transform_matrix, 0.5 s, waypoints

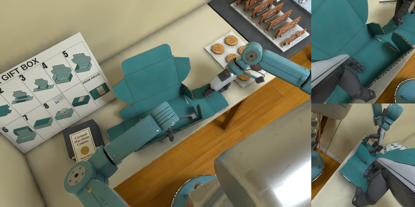R 429 -185 11, 1 11 -99, 7 99 11, 26, tips 17 17 108, 17 73 107, 6 44 74. L 382 60 33, -37 2 -93, -93 6 37, 68, tips 15 -6 124, 19 -88 126, 4 -90 126. Base. Camera 130 179 900, 39 -14 -91, -47 -88 -6
right matrix: -0.998 0.066 0.014 0.429 0.067 0.992 0.110 -0.185 -0.007 0.111 -0.994 0.011; gripper: 0.026; thumb: 0.017 0.017 0.108; index: 0.017 0.073 0.107; middle: 0.006 0.044 0.074
left matrix: -0.062 -0.927 -0.370 0.382 -0.998 0.059 0.019 0.060 0.004 0.371 -0.929 0.033; gripper: 0.068; thumb: 0.015 -0.006 0.124; index: 0.019 -0.088 0.126; middle: 0.004 -0.090 0.126
base: 0.000 0.000 0.000

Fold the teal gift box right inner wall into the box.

right matrix: -0.998 0.064 0.010 0.432 0.065 0.991 0.119 -0.131 -0.003 0.119 -0.993 0.075; gripper: 0.018; thumb: 0.016 0.025 0.105; index: 0.016 0.072 0.107; middle: 0.006 0.044 0.073
left matrix: -0.066 -0.912 -0.406 0.384 -0.998 0.061 0.026 0.060 0.001 0.407 -0.914 0.020; gripper: 0.080; index: 0.023 -0.108 0.122; middle: 0.005 -0.094 0.125
base: 0.000 0.000 0.001
